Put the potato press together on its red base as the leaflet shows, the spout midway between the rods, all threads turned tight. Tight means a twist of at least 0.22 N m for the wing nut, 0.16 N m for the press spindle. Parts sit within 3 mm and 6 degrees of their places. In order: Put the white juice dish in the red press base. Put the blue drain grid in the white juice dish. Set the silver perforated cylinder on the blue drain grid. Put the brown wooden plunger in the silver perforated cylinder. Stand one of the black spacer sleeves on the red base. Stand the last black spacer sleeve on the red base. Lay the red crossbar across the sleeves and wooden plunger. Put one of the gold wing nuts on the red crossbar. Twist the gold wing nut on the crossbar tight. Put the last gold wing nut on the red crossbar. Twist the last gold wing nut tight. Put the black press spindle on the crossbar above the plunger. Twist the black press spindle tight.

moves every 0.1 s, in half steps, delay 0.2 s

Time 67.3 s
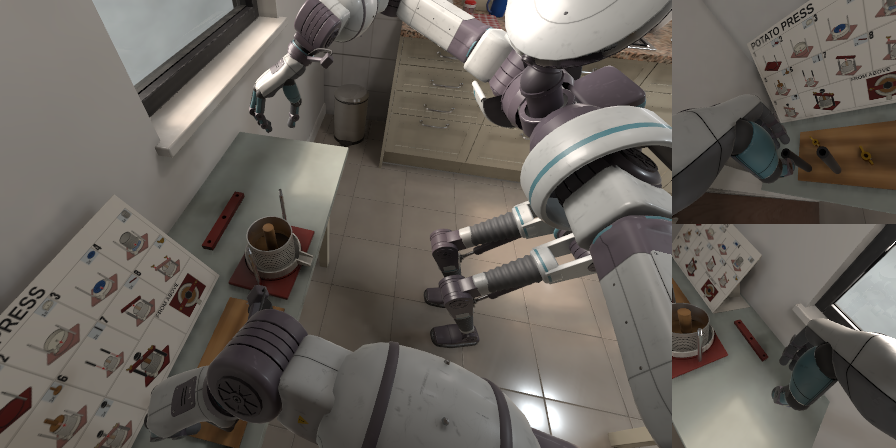C551 R462624434500600499403500476042t521527653i529589654m505589655e544574543 L451647268500600500597500525028t521467653i530418655m506418654e585593237

L501522501
L500512500
L500508500
hold
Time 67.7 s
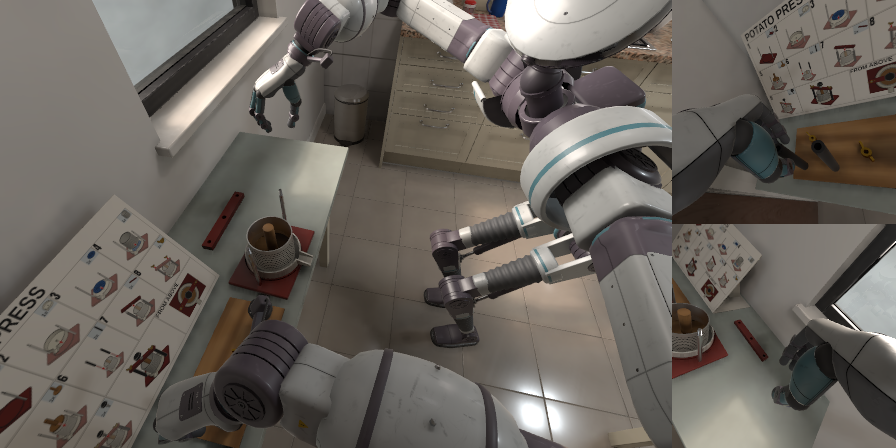C551 R462624434500600499403500476042t521527653i529589654m505589655e544574543 L451652268500600501597500525028t521467653i530418655m506418654e585593237

hold
Lt500499500i500502500m500501500
Lt500496500i500505500m500505500
hold
Lt500496500i500505500m500505500
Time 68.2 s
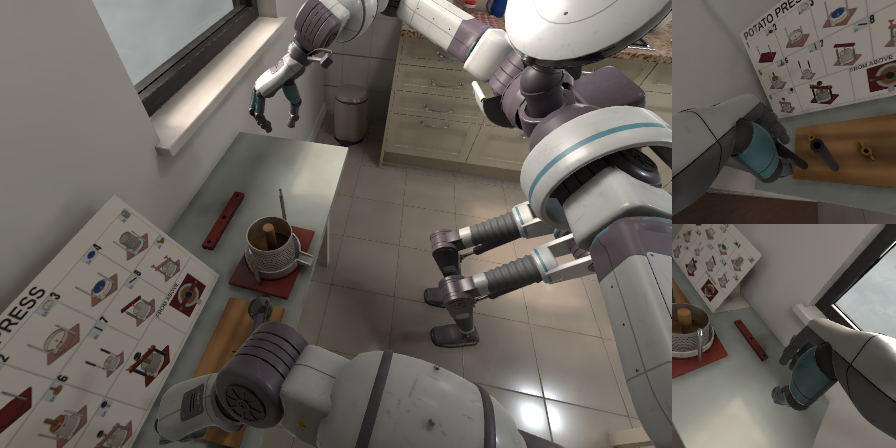C551 R462624434500600499403500476042t521527653i529589654m505589655e544574543 L451652268500600501597500525027t521466653i530419655m506418654e585593237

Lt500497500i500505500m500505500
Lt500497500i500505500m500505500
Lt500497500i500505500m500505500
Lt500496500i500506500m500505500
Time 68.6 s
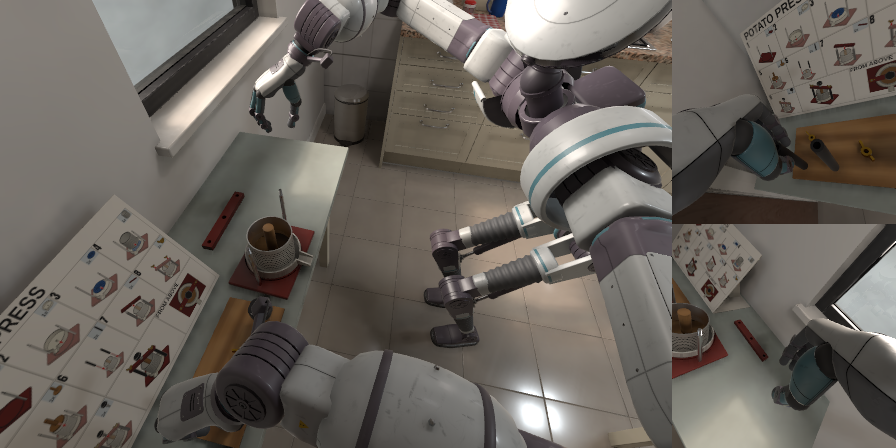C551 R462624434500600499403500476042t521527653i529589654m505589655e544574543 L451652268500600501597500525016t522462653i530425655m506425654e585593237

Lt499500500i500501500m500501500
Lt500495499i500503499m500501499
Lt501490497i500505497m500502498
Lt501487496i500508497m500504498
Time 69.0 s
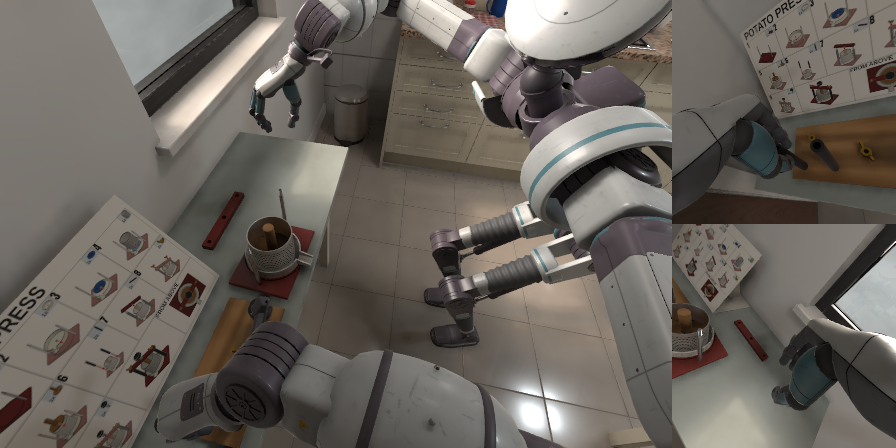C551 R462624434500600499403500476042t521527653i529589654m505589655e544574543 L451652268500600501597500525013t521461654i530428655m506428655e585593237

L500498500
L500482500t501488497i500508498m501505499
L500462500m501505498
L500442500
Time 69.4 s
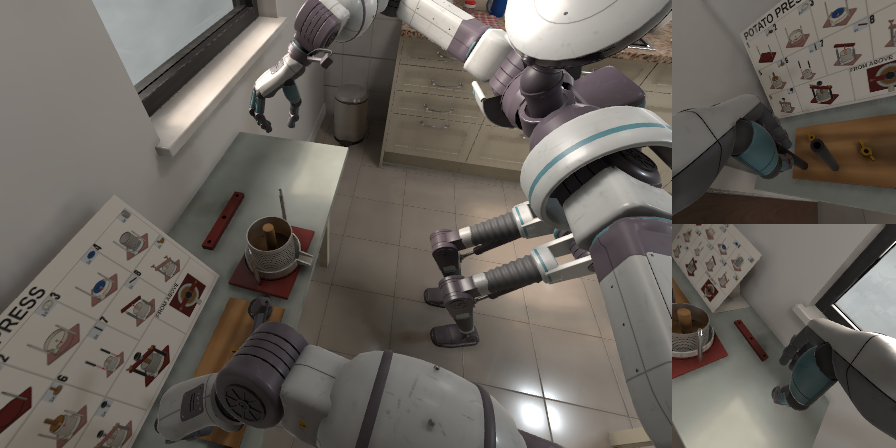C551 R462624434501600499403500476042t521527653i529589654m505589655e544574543 L451652268500600501597500525009t522458653i530429654m505428654e585593237

L500432500
L499422501
L500422500e496490501
L500436500
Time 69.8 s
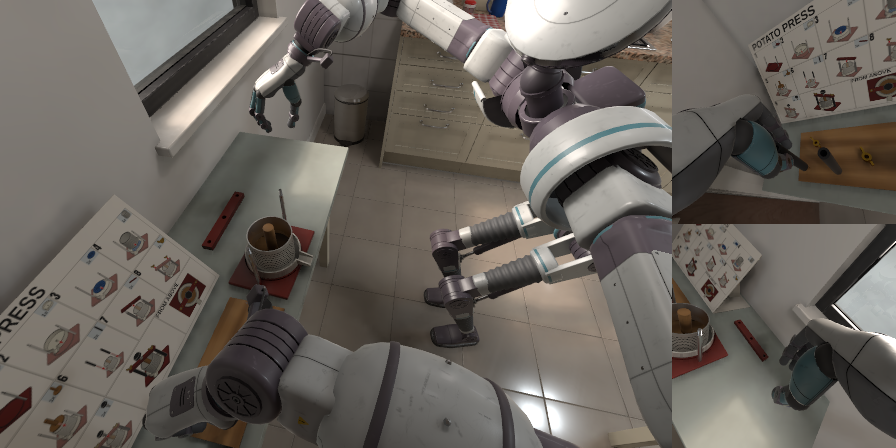C551 R462624434500600499403500476042t521527653i529589654m505589655e544574543 L451640268499600501597501525009t522459653i531430655m506428654e585590237

L500458500
L499478501
hold
L500500500
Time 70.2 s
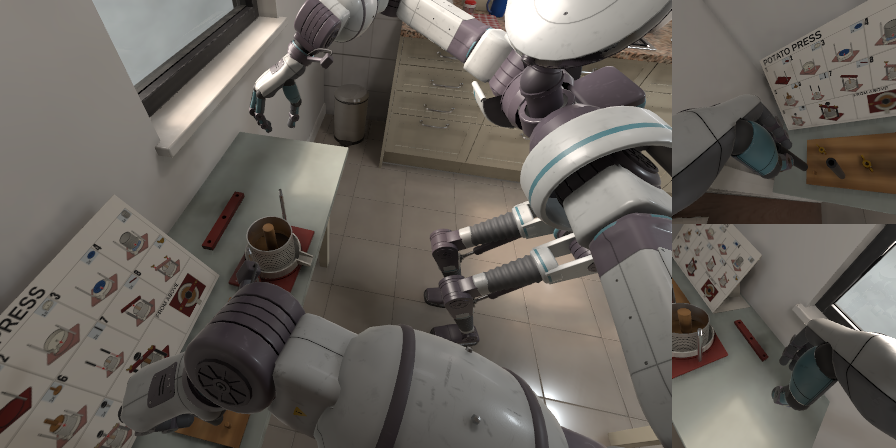C551 R462624434500600499403500476042t521527653i529589654m505589655e544574543 L451628268499600501597500525009t522459653i531430655m506428654e584589238

hold
L501496501
L500478506
L500458517
L502444544
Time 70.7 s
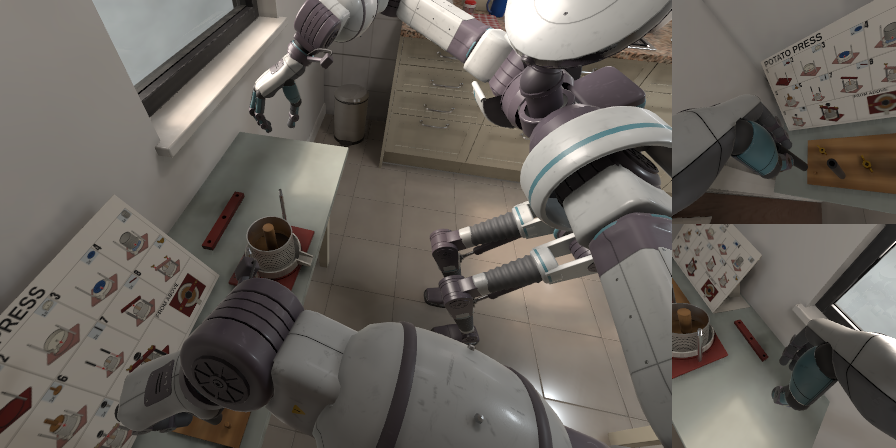C551 R462624434501600499403500476042t521527653i529589654m505589655e544575543 L451627269500600501597500525009t522459653i531430655m506428654e584588238

L503444571
L506454593
R499500501 L505464606e463478517
L505470609e458482520
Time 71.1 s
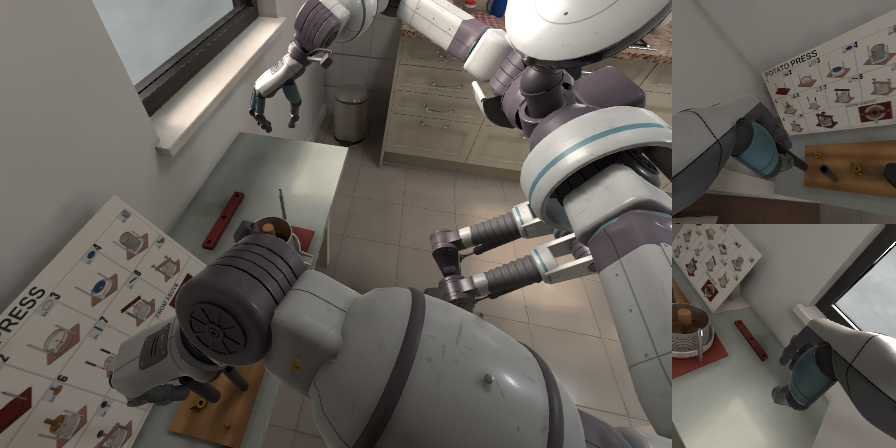C551 R462624434501600499403500476042t521527653i529589654m505589655e544574543 L451616279499600501597501525009t522459653i531430655m506428654e579583240

L503470610500500500500t502488496i499507497e453476524
L506470610e452470529
L506468610e449470531
L506470610500500500500
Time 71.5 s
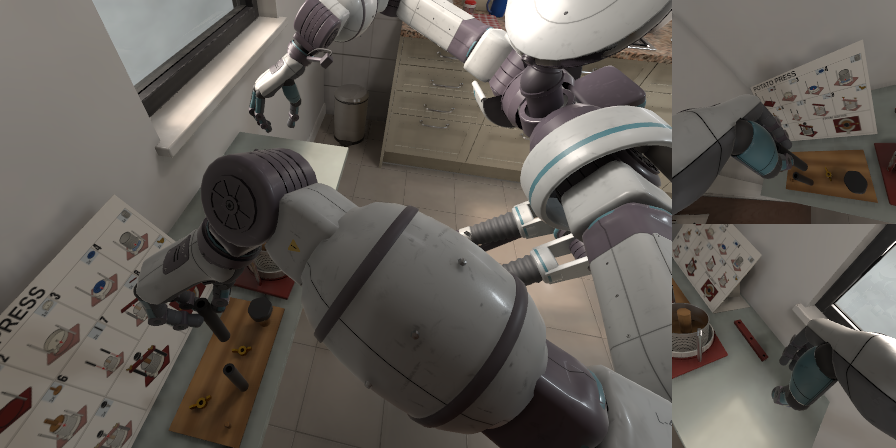C551 R462624434501600500403500476042t521527653i529589654m505589655e544574543 L452609302499600500597501525009t522459653i530430654m506428654e570578245

L503470610
L505472609
L506478605e445472544
L505496589
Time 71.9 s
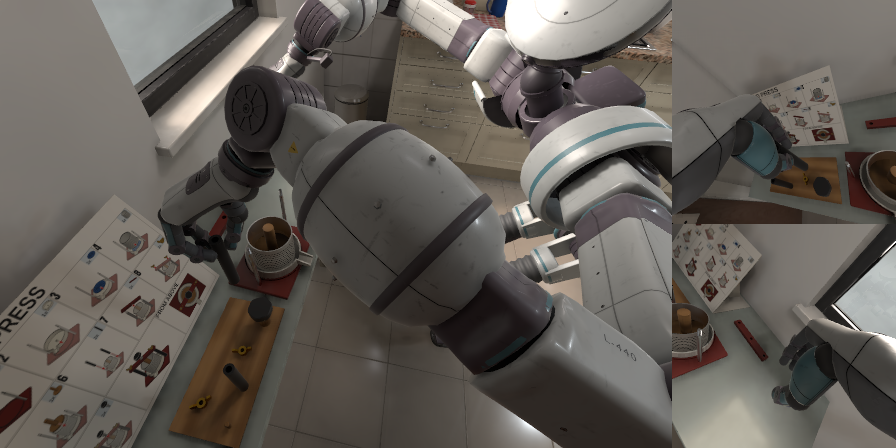C551 R462624434501600500403500476042t521527653i529589654m505589655e544574543 L453603326499600500597501525009t522459653i530430654m506428654e558570254

L503520568
L502534538
L501540516
L500534503501500501500
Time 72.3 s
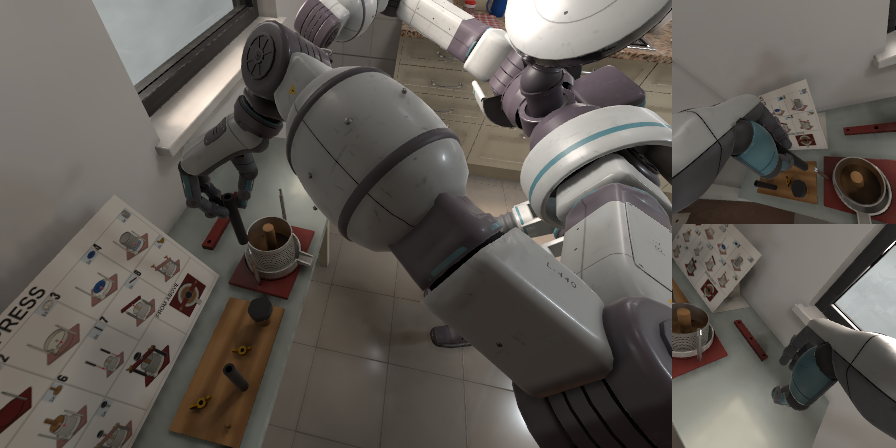C551 R462624434501600499403500476042t521527653i529589654m505589655e544574543 L454604343499600500597501525009t522459653i530430654m506428654e551568260

L500522500
hold
hold
hold
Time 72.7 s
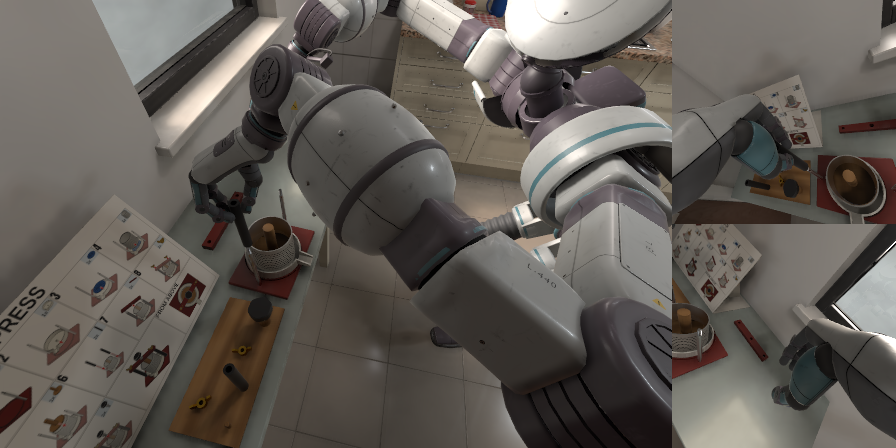C551 R462624434501600499403500476042t521527653i529589654m505589655e544574543 L454610344499600500597501525009t522459653i530430654m506428654e551569259

hold
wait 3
L500508497497500500500
L499514496496500501500
L499518499
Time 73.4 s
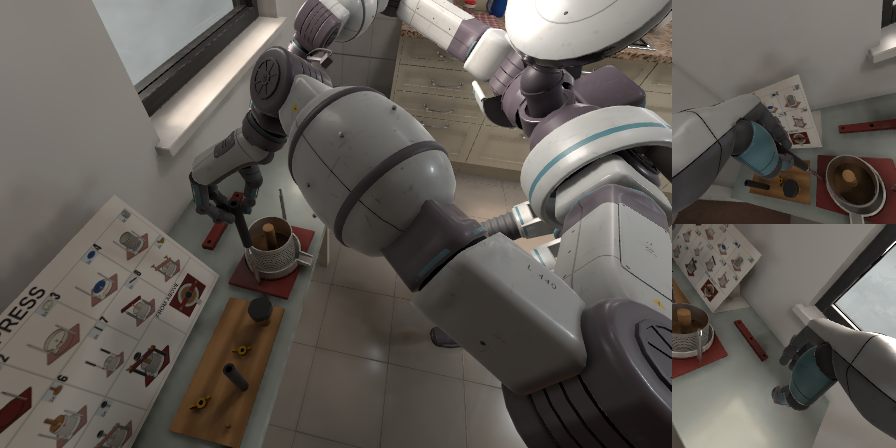C551 R462624434500600499403500476042t521527653i529589654m505589655e544574543 L454610344499600500597501525009t522459653i530430654m506428654e551569259

L500518500
L500520500e497516497
L500518500
L500520500
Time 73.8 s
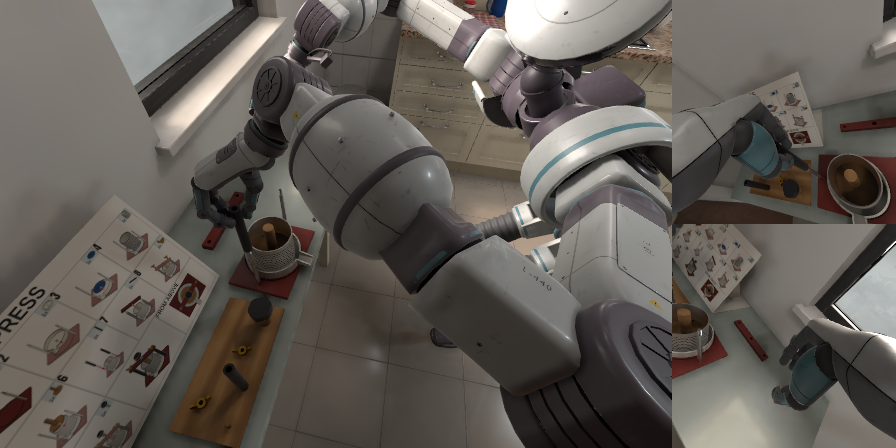C551 R462624434501600499403500476042t521527653i529589654m505589655e544574543 L454613343498600498597502525009t522459653i530430654m506428654e550571259

L500518500
L500516500
L500512500
hold
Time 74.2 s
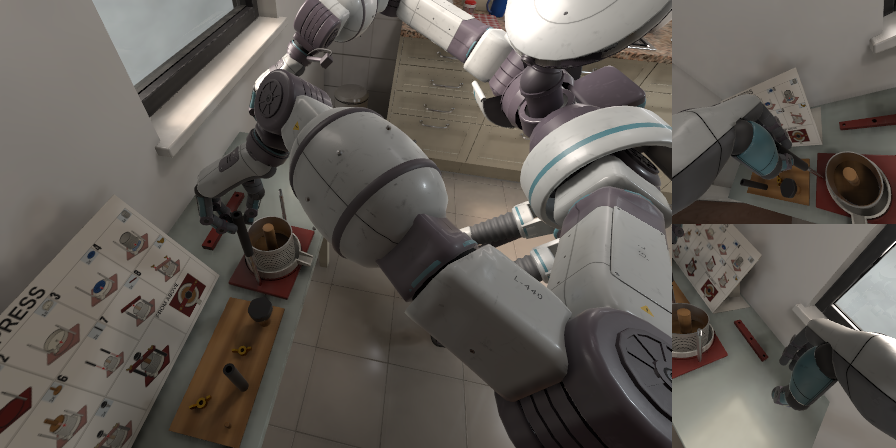C551 R462624434500600499403500476042t521527653i529589654m505589655e544574543 L454617343498600498597502525009t522459653i530430654m506428654e550573259

L500502500
L500500500
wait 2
L500518500
L500540500
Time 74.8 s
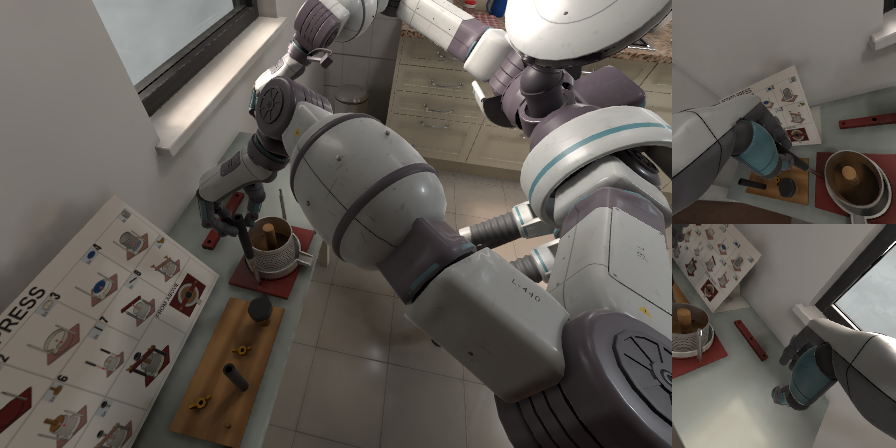C551 R462624434500600499403500476042t521527653i529589654m505589655e544574543 L454619343498600498597502525009t522459653i530430654m506428654e550573258

L500560500
L500570500e497530494
L500576500e494532497
L500576500e494534497
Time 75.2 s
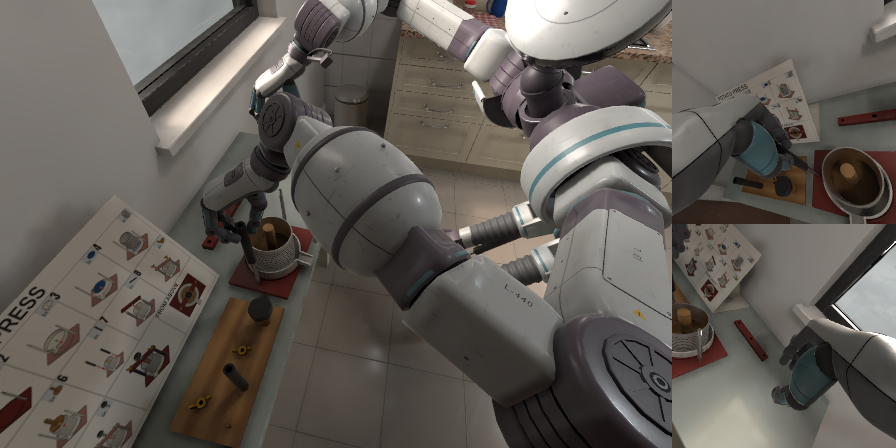C551 R462624434500600499403500476042t521527653i529589654m505589655e544574543 L454628343498600498597502525009t522459653i530430654m506428654e550577258

L500572500
L500570500
L500552500
L501538501
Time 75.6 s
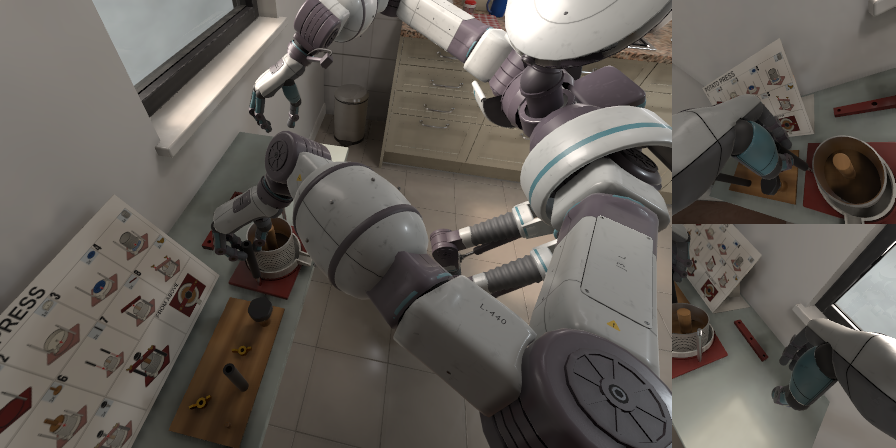C551 R462624434500600499403500476042t521527653i529589654m505589655e544574543 L454644343498600498597502525009t522459653i530430654m506428654e549583257

L503522500
L500514500
L500506500
hold
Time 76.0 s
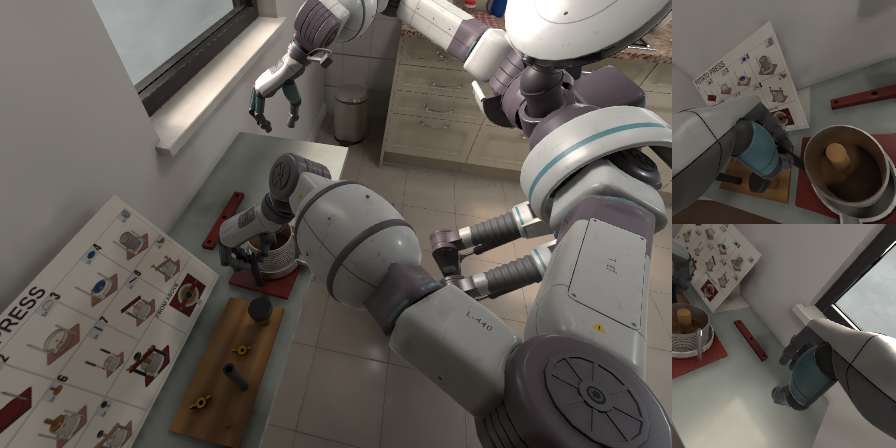C551 R462624434500600499403500476042t521527653i529589654m505589655e544574543 L454651343498600498597502525009t522458652i530430654m506428654e548585257

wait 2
Lt501494499i500504499m500503499
Lt500499500i500500501m500501500
L500504500t500501500i500499500m500499500
hold
Lt500501500i500499499m500499500
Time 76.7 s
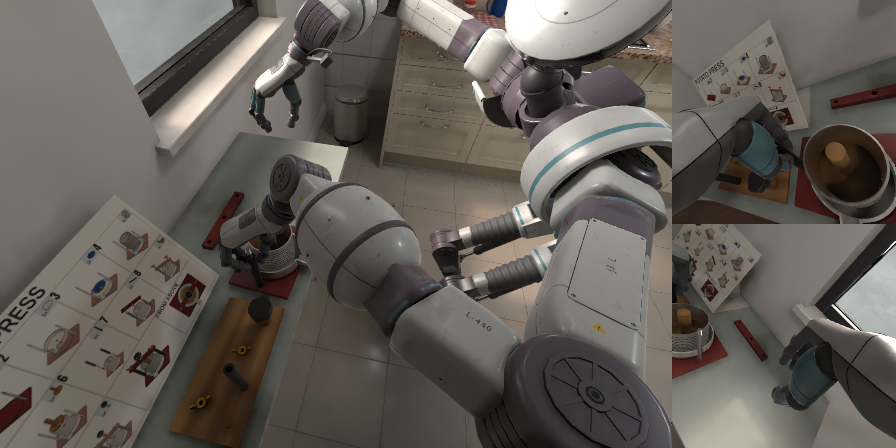C551 R462624434500600499403500476042t521527653i529589654m505589655e544574543 L454651343498600498597502525011t522460653i530429655m506427655e548585257

Lt500501500i500499500m500498500
Lt500505500i500494500m500494500
Lt500508500i500489500m500490500
Lt500506500m500493500
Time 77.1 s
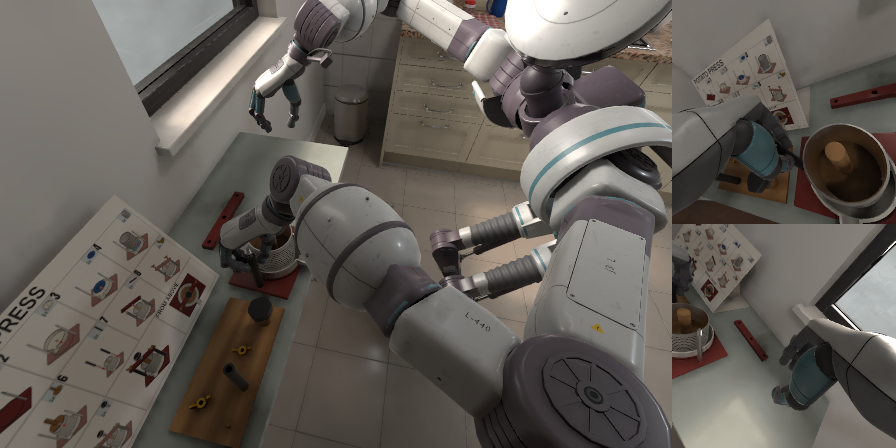C551 R462624434501600499403500476042t521527653i529589654m505589655e544574543 L454652343498600498597502525016t522462653i530427655m506424654e548585257

Lt500502500i499495500
hold
hold
L500486500
L500466500
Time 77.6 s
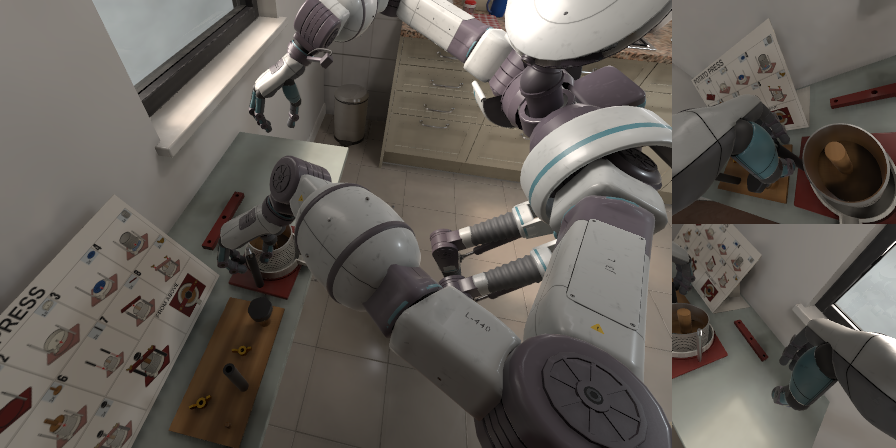C551 R462624434500600499403500476042t521527653i529589654m505589655e544574543 L454652343498600498597502525029t522467653i530418654m506418655e548585257

L500438500e504480501
Re501496501 L500412500e507472501
L501404496e510468499
L500412486e514472494
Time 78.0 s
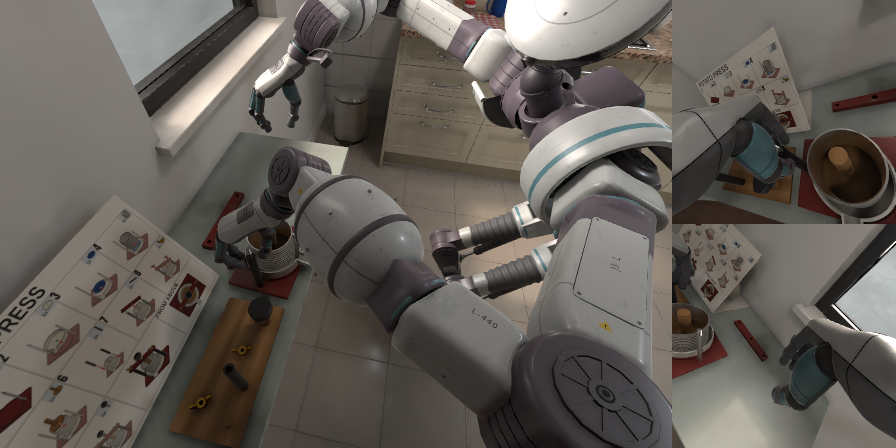C551 R462625434501600499403500476042t521527653i529589654m505589655e544575543 L454643343498600498597502525028t522466653i529418654m506418655e549581257

L500442463
L498466436
L500492412501500499500
L500506398e559526457
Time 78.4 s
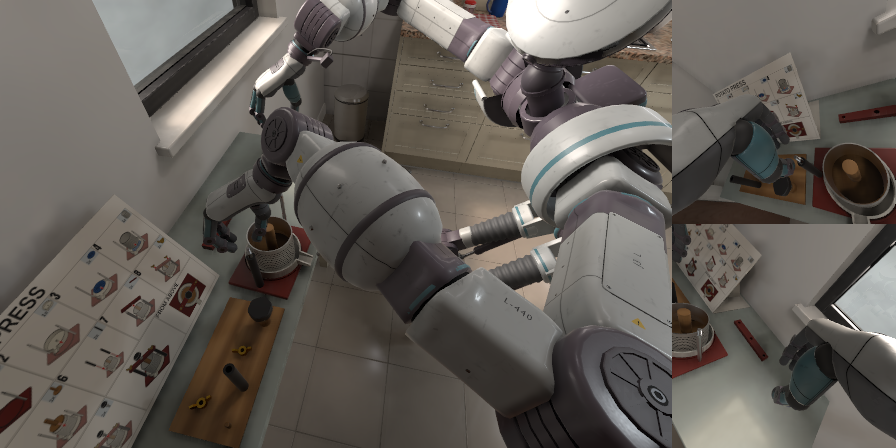C551 R462624434500600499403500476042t521527653i529589654m505589655e544574543 L454627338498600498597502525028t522466653i529418654m506418655e554577254

L499512393501500499500e562532457
L499514390e565526460
L501514391e563522464
L499514393500500500500e559524469
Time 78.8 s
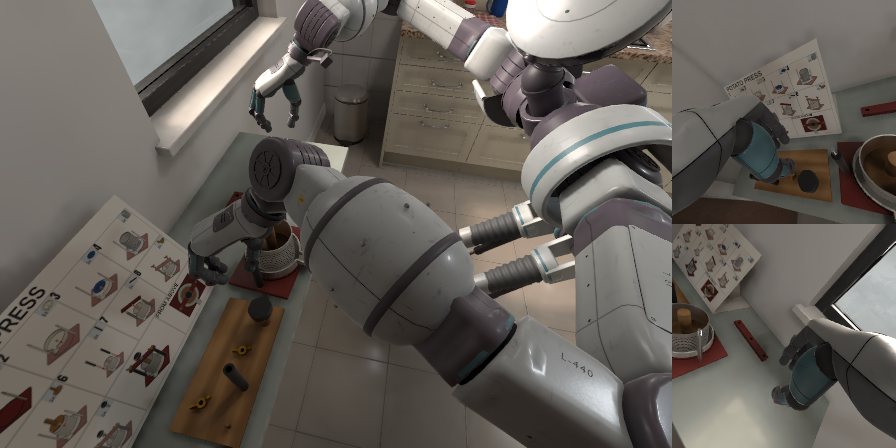C551 R462624434500600499403500476042t521527653i529589654m505589655e544574543 L454628317499600500597501525028t522466653i529418654m506418655e568582245

L499520395501500499500e551526474
L501528402
L500534424
L501542450
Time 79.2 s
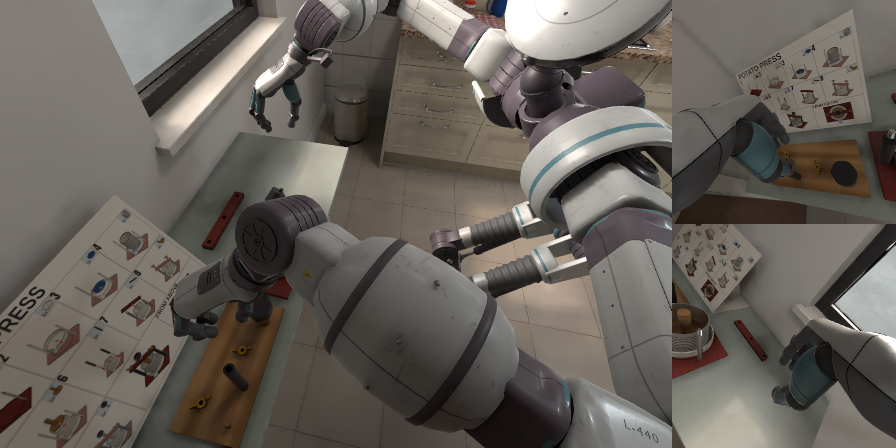C551 R462624434500600499403500476042t521527653i529589654m505589655e544574543 L454631295500600500597500524028t522466653i529418654m506418655e579587240

L500538477
L499530490500500500500
L500518497
L500508500
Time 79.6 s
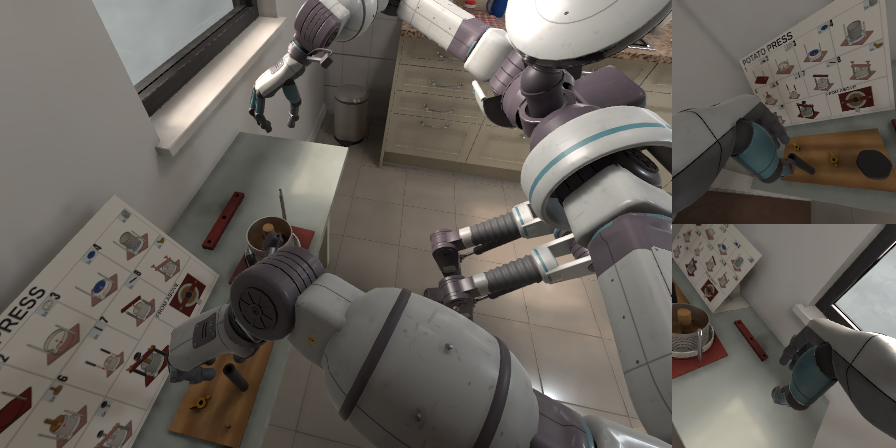C551 R462624434500600499403500476042t521527653i529589654m505589655e544574543 L454639285499600500597500524028t522466653i529418654m506418655e582590238

hold
hold
L500500500
hold
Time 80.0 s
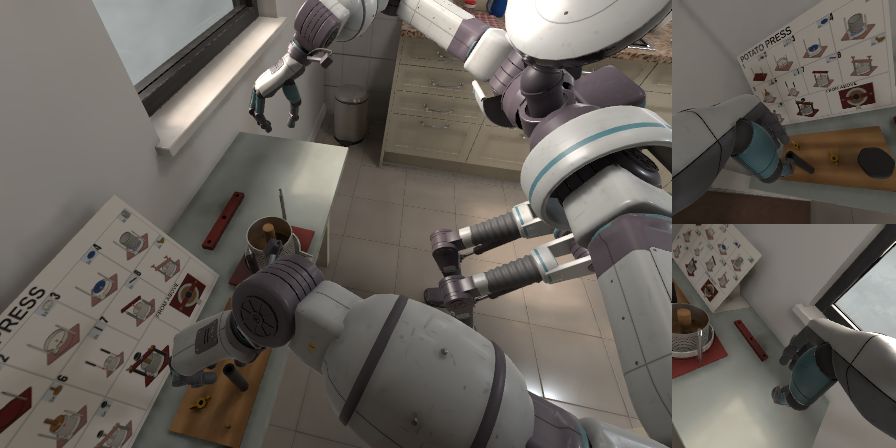C551 R462624434500600499403500476042t521527653i529589654m505589655e544574543 L454641285499600501597500525028t522466653i529418654m506418655e582590238

hold
L501516501
L503534503
L503544500
L500542500
L500534500
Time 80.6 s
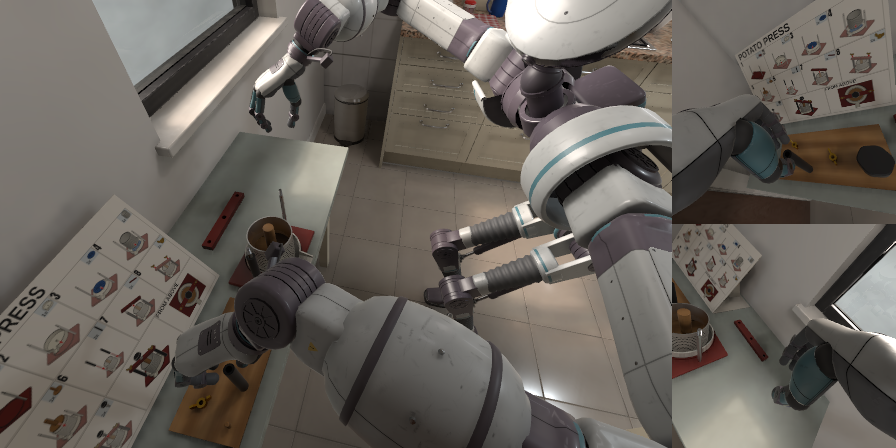C551 R462624434500600499403500476042t521527653i529589654m505589655e544574543 L454645286500600501597500525028t522466653i529418654m506418655e583591238

L501524501
L500512500
L500508500
hold
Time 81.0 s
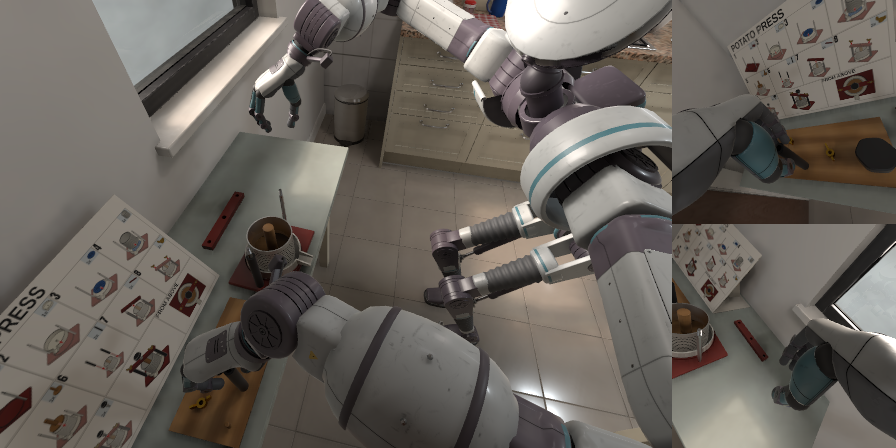C551 R462624434501600499403500476042t521527653i529589654m505589655e544574543 L455652285500600501597500525028t522466653i529418654m506418655e582592238

hold
Li500501500m500502500
Lt499496500i500504500m500505500
Lm500505500
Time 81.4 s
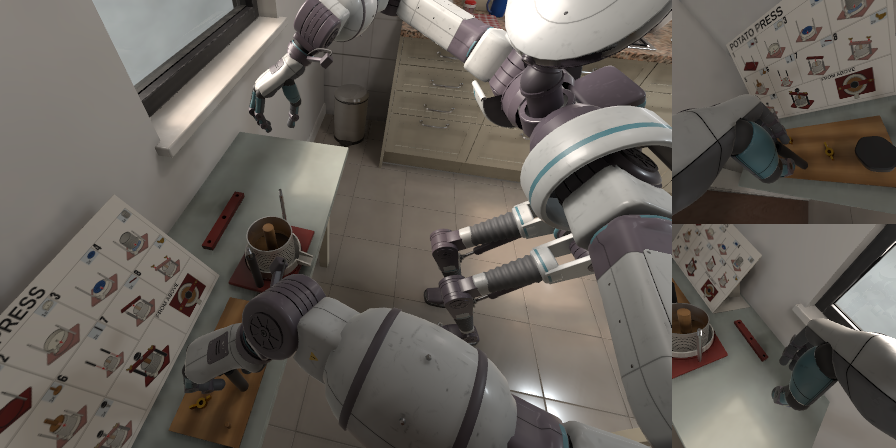C551 R462624434500600499403500476042t521527653i529589654m505589655e544574543 L454652285499600501597500525028t522466653i529418654m506418655e582592238

Li500504500m500505500
Lt500497500i500504500m500505500
Lt500497500i500504500m500505500
Lt500497500i500505500m500505500
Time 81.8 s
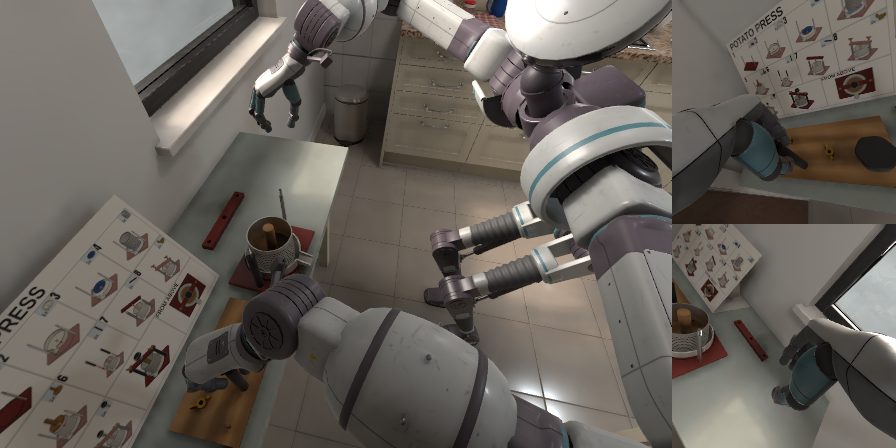C551 R462624434500600499403500476042t521527653i529589654m505589655e544574543 L454652285499600501597500525019t521462653i529423654m506424655e582592238

Lt500497500i500505500m500505500
Lt500501500i501500500m500505500
Lt500498499i500501499m500501499
Lt501492498i500504498m500501498
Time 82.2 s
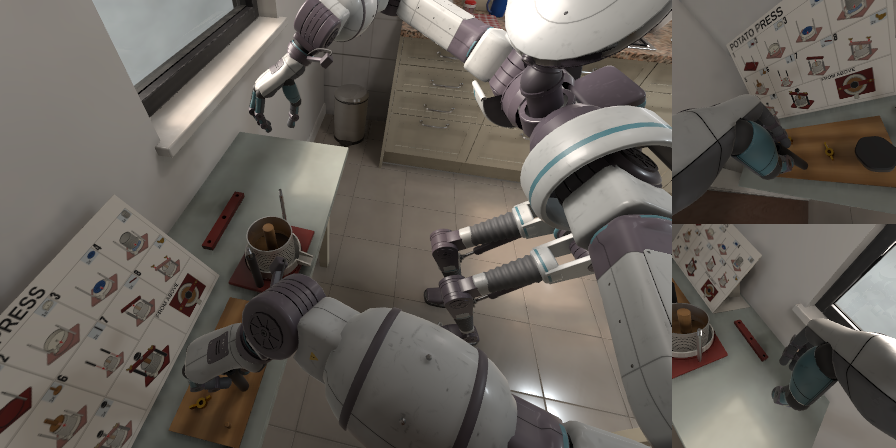C551 R462624434500600499403500476042t521527653i529589654m505589655e544574543 L454652285499600501597500525013t521462653i530426655m506430655e582592238

Lt501489497i500506498
L500498500t501492498i500504499
L500482500i500505499m500503499
L500464500e499498499
L499446501e500496500
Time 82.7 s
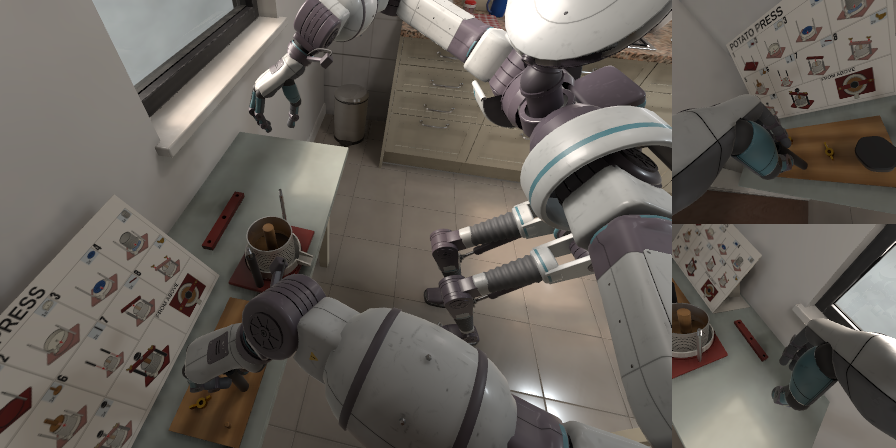C551 R462624434501600499403500476042t521527653i529589654m505589655e544574543 L455652285500600501597500525011t522459652i530427654m506428654e583592238

L500440500t500493498
L500430500
L500428500
L499440501
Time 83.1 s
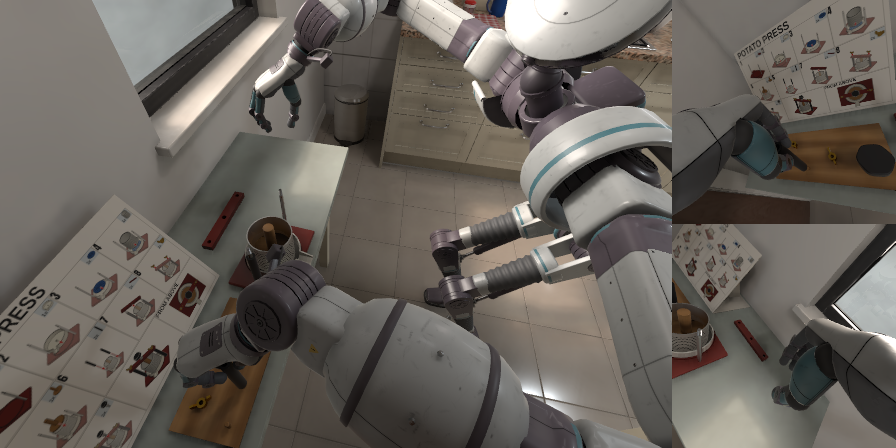C551 R462624434500600499403500476042t521527653i529589654m505589655e544574543 L454641285499600501597501525011t522459652i530427654m505429654e583590238

L500460500
L500480500
Lt500492498i499506498
hold
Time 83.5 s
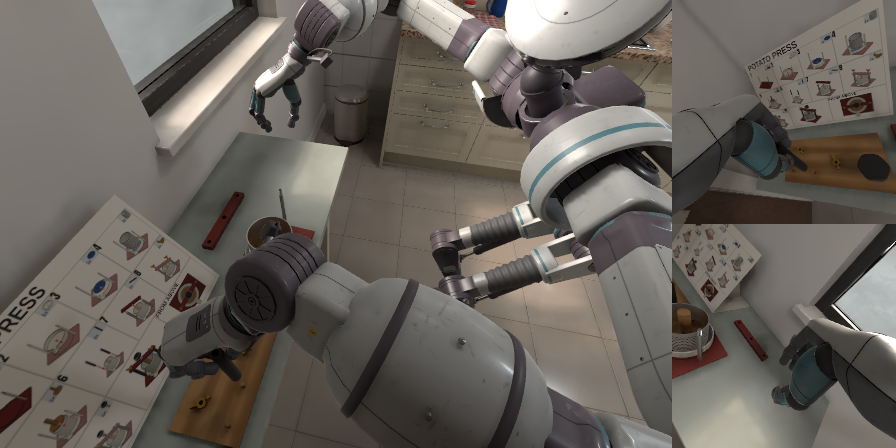C551 R462624434500600499403500476042t521527653i529589654m505589655e544574543 L455630286499600501597500524011t521459652i530427654m505429654e582587239

Lm501504499
L500498500t501491498
L501480504500504500500i500507498
L501460513500508500500
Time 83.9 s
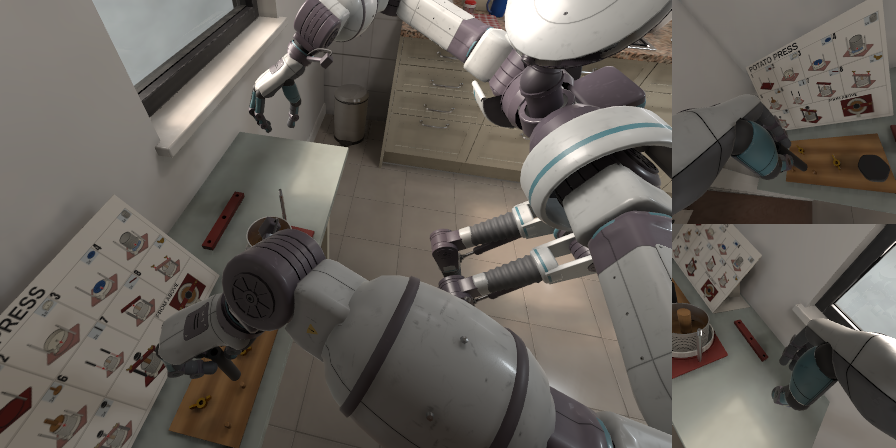C551 R462624434501600499403500476042t521527653i529589654m505589655e544574543 L454629286499600501597500524011t521459652i530427654m506429655e582587239

L504448538500510500500e484488507
L507448564500512500500t501490497m500504498e480488509
L510458589500516500500e475484511
L512468599500516500500t501489497e468482516
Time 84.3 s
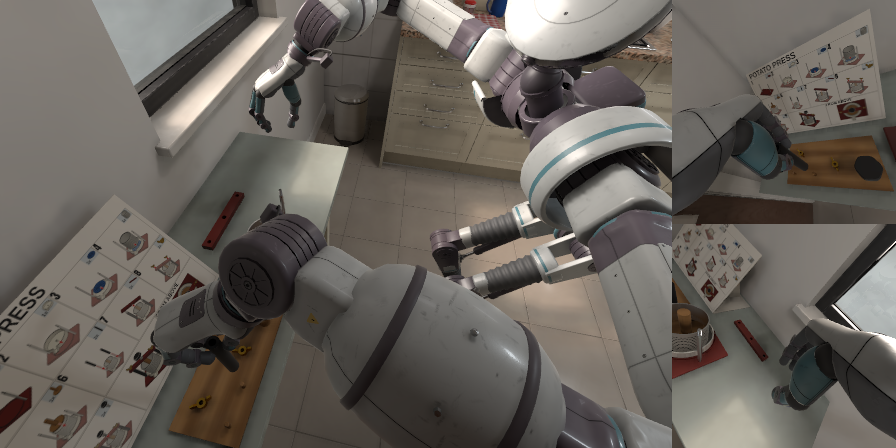C551 R462624434500600500403500476042t521527653i529589654m505589655e544574543 L455621291499600501598501519010t521459653i530428654m506429655e580585240

L513474606503516500500
L513476606503516500500i500507497
L512474605501518501500
L515476605501518501500e459478524
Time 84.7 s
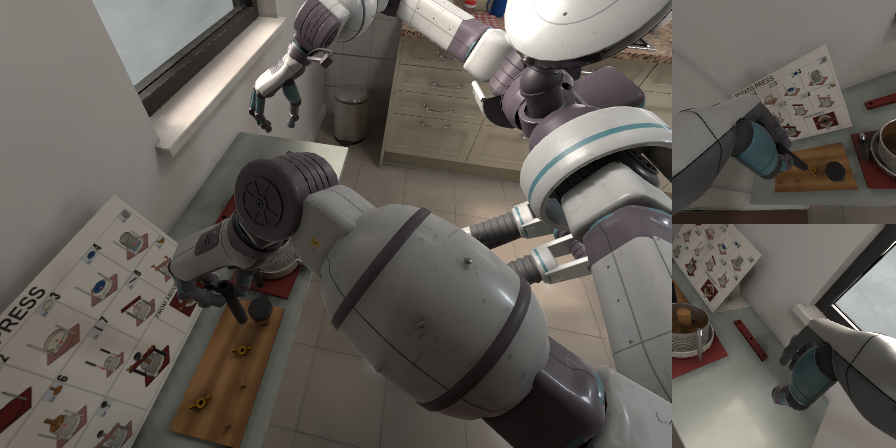C551 R462624434501600499403500476042t521527653i529589654m505589655e544574543 L458614312499600501600501507010t521459653i530428654m506429655e573580243

L515476605503516500500e455478529
L513476606501516499500e453476530
L512476605500518500500e453474533
L512476605501518501500e454474536
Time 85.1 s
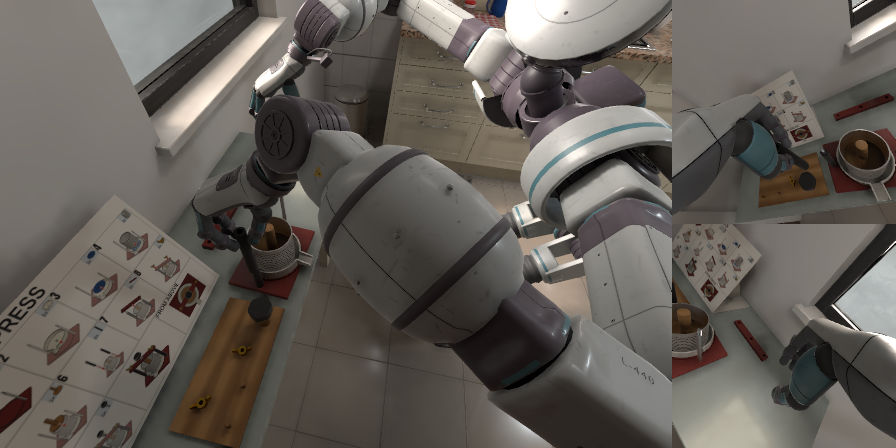C551 R462624434501600500403500476042t521527653i529589654m505589655e544574543 L461609334499600502600502495010t521459653i530428654m506429654e563575249

L513474603501516501500e452472540
L515474605503516500500e451470544
L513476606503518500500e452474543
L512478605501518501500e451476547
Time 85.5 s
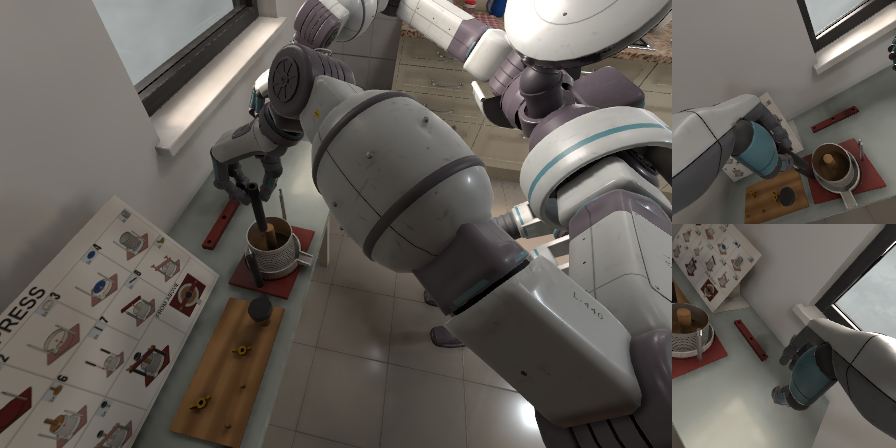C551 R462624434501600500403500476042t521527653i529589654m505589655e544574543 L463604356498600502598502483010t521459653i530428654m506429654e553569258

L513482600501516501500e452474551
L512488593503514500500e458480545
L509510573503514500500
L506532551501512501500
